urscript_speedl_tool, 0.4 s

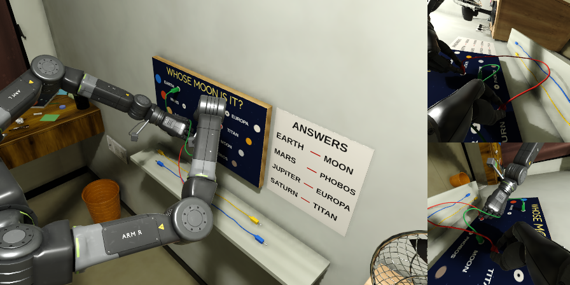R 9 575 935, 49 72 49, -71 0 71, 1, tips 19 35 124, 16 57 125, 6 45 62, -10 43 56, -22 41 51. L -87 697 1033, 52 74 42, -74 14 66, 0, tips 13 -36 126, 17 -57 127, 6 -45 63, -10 -43 56, -22 -42 51. Base. Camera 1695, 0 57 82, 100 0 0

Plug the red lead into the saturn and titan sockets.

speedl(in_tool([0.005, 0.001, -0.004, 0.00, -0.01, 0.00]), a=5) # right
rq_move(255) # right
set_thumb([-0.006, -0.017, 0.009]) # right
set_index([-0.005, 0.016, 0.009]) # right
set_middle([0.000, 0.000, 0.000]) # right
set_ring([0.000, 0.000, 0.000]) # right
set_little([0.000, 0.000, 0.000]) # right
speedl(in_tool([0.006, 0.000, -0.005, 0.00, -0.01, 0.00]), a=5) # left
rq_move(255) # left
set_thumb([0.001, 0.001, 0.002]) # left
set_index([0.002, -0.003, 0.002]) # left
set_middle([0.000, 0.000, 0.000]) # left
set_ring([0.000, 0.000, 0.000]) # left
set_little([0.000, 0.000, 0.000]) # left
set_base([0.000, 0.000, 0.000])
